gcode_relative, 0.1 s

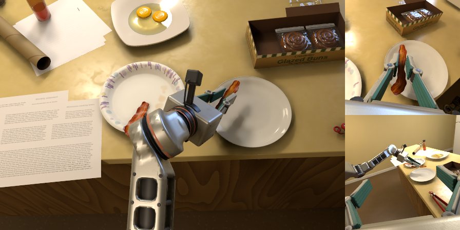R 404 22 273, 27 96 -10, 96 -28 0, 144. L 627 433 75, 64 -53 -55, -64 -77 0, 18. Camera 218 521 716, 49 4 -87, -1 -100 -6

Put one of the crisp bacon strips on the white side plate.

T2 G91 G1 X-3.6 Y-16.1 Z-6.8 A0.3 B-0.1 C-2.1 S17.4
